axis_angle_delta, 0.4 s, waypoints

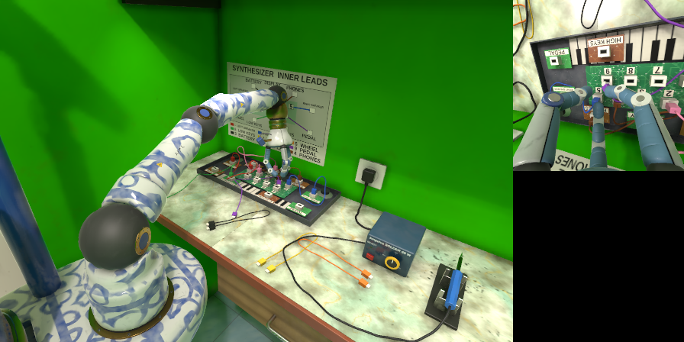R 629 121 960, -14 -30 -94, 43 84 -34, 22, tips 0 -19 147, 16 10 147, -17 10 147. Base. Camera -34 -445 1427, 61 63 -47, 73 -68 3

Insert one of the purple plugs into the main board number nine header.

position: -0.3 -0.1 -3.1; rotation: -0.77 -0.36 -0.53 0.9; gripper: 2.2; thumb: 0.0 -0.1 0.0; index: 0.0 0.0 0.0; middle: 0.0 0.0 0.0
base: 0.0 0.0 0.0
